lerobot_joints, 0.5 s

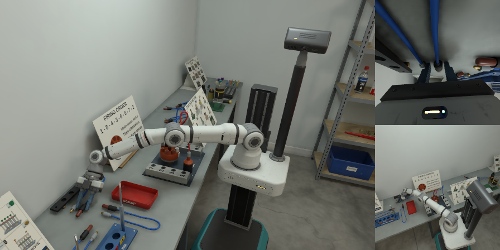R joints 54 80 33 48 55 84, 651 -589 818, 68 11 -73, -26 96 -10, 34. Torso joints 490. Base. Camera 1300 168 1716, -82 -35 -45, -42 91 6
{"j1.pos": 54.3, "j2.pos": 80.3, "j3.pos": 32.9, "j4.pos": 48.3, "j5.pos": 55.5, "j6.pos": 83.5, "grip.pos": 31, "t1.pos": 490.0, "forward.pos": 0.0, "left.pos": 0.0, "turn_left.pos": 0.0}

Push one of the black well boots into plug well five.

{"j1.pos": 54.2, "j2.pos": 80.7, "j3.pos": 32.6, "j4.pos": 48.3, "j5.pos": 55.3, "j6.pos": 83.6, "grip.pos": 0, "t1.pos": 489.8, "forward.pos": 0.0, "left.pos": 0.0, "turn_left.pos": 0.0}
